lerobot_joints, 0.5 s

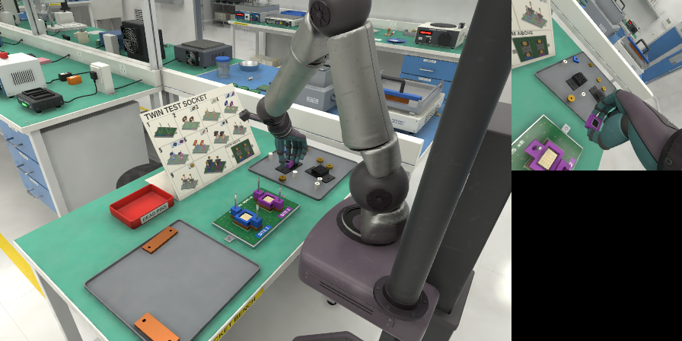R joints -23 21 -38 124 -42 37 102, 392 -172 145, -8 -2 -100, 14 -99 1, 24, tips 15 28 124, 21 68 125, 5 67 125, -12 64 122, -28 66 109. Torso joints 674. Base. Camera -96 616 680, 52 -67 -53, -79 -62 1
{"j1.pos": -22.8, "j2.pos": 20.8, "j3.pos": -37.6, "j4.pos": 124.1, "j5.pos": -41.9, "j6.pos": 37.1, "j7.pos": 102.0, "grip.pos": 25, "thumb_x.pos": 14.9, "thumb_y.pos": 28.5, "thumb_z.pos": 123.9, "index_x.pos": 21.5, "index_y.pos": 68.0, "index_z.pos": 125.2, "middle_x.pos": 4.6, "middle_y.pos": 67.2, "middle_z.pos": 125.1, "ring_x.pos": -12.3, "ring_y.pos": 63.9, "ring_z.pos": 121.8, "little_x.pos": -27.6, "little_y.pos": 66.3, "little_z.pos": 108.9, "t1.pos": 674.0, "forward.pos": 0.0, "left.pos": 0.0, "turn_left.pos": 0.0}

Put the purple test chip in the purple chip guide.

{"j1.pos": -30.3, "j2.pos": 31.5, "j3.pos": -31.6, "j4.pos": 121.1, "j5.pos": -32.1, "j6.pos": 41.8, "j7.pos": 115.8, "grip.pos": 9, "thumb_x.pos": 15.9, "thumb_y.pos": 42.6, "thumb_z.pos": 119.9, "index_x.pos": 21.0, "index_y.pos": 60.1, "index_z.pos": 123.2, "middle_x.pos": 4.0, "middle_y.pos": 60.6, "middle_z.pos": 122.9, "ring_x.pos": -12.4, "ring_y.pos": 64.4, "ring_z.pos": 121.8, "little_x.pos": -27.4, "little_y.pos": 66.9, "little_z.pos": 108.9, "t1.pos": 674.0, "forward.pos": 0.1, "left.pos": 0.0, "turn_left.pos": 0.0}
